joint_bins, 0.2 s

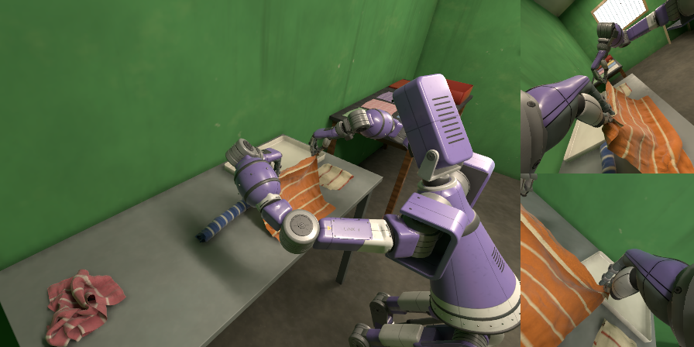R joints 121 43 -71 115 59 -82 57, 558 -89 1066, 17 4 -98, 96 22 17, 0, tips 15 52 120, 25 54 126, 4 56 126, -12 49 122. L joints 118 48 -65 68 133 -87 -62, 556 185 1091, -1 -35 -94, -1 94 -35, 0, tips 12 -42 124, 21 -47 125, 4 -49 126, -13 -47 122. Torso joints 373. Base. Camera 18 922 1702, 53 -64 -56, -75 -66 5

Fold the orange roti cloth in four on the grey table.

123 123 124 117 122 132 128 0 128 128 128 128 128 128 128 128 128 128 128 128 130 120 120 115 122 128 120 1 128 128 128 128 128 128 128 128 128 128 128 128 129 128 128 128
